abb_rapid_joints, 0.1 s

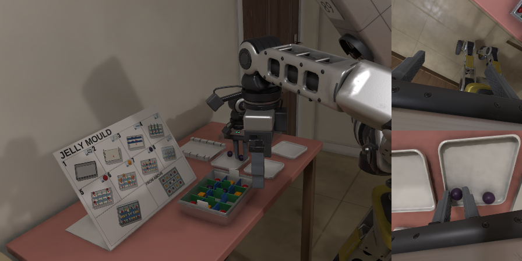R joints 78 60 -93 97 -98 78 -42, 444 -313 27, 0 0 -100, 99 -17 0, 21. L joints -4 119 34 124 -50 95 -134, 288 282 315, 0 0 -100, 0 -100 0, 110. Torso joints 405. Base. Camera 211 890 647, 29 -88 -38, -96 -28 -8
T_ROB_R: MoveAbsJ [78.0,60.2,-92.5,97.4,-97.6,78.3,-42.3], vmax, fine, tool0;
T_ROB_R: g_MoveTo 21.0;
T_ROB_L: MoveAbsJ [-4.3,119.3,34.3,123.9,-49.8,94.8,-134.2], vmax, fine, tool0;
T_ROB_L: g_MoveTo 110.0;
Set_torso [404.7];
Set_base [0.0,0.0,0.0];

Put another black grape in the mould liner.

T_ROB_R: MoveAbsJ [80.9,60.5,-90.8,99.2,-95.8,82.4,-41.0], vmax, fine, tool0;
T_ROB_R: g_MoveTo 19.0;
Set_base [0.2,0.1,0.0];
